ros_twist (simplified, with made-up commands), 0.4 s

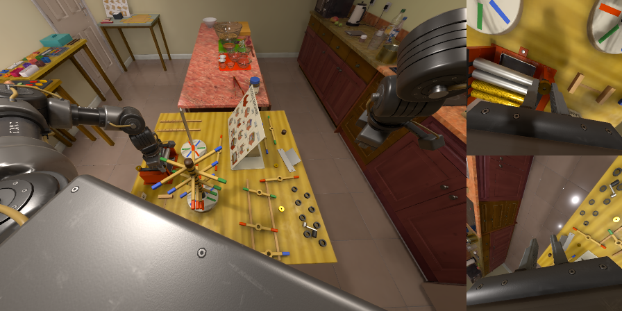R 547 -223 420, 41 -29 -86, -81 32 -49, 26. L 361 494 112, 0 0 -100, -83 -56 0, 23. Base. Head 22 54. Camera 118 27 759, 55 22 -81, 37 -93 0

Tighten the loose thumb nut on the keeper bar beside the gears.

right_twist: {linear: {x: 0.000, y: 0.000, z: 0.000}, angular: {x: 0.00, y: 0.00, z: 0.00}}
right_gripper: {position: 0.026}
left_twist: {linear: {x: 0.000, y: 0.000, z: 0.000}, angular: {x: 0.00, y: 0.00, z: -0.01}}
left_gripper: {position: 0.034}
cmd_vel: {linear: {x: 0.000, y: 0.000}, angular: {z: 0.000}}
head: {pan: 0.00, tilt: 0.00}
